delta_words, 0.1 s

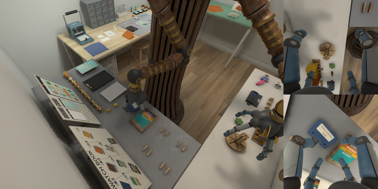R -22 791 526, 1 100 -1, 60 -1 -80, 90, tips 0 -55 179, 55 0 179, 0 55 179, -55 0 179. L 556 645 273, 0 100 0, -100 0 -1, 195, tips 0 110 179, 110 0 179, 0 -110 179, -110 0 179. Base. Camera 859, 2 78 62, 100 -3 0

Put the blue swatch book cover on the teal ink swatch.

R left 18 down 6 away 36 tipaway 1 cw 3 open 1t500500500i500500500m500499500r501500500 L right 0 tipaway 0 B500500500
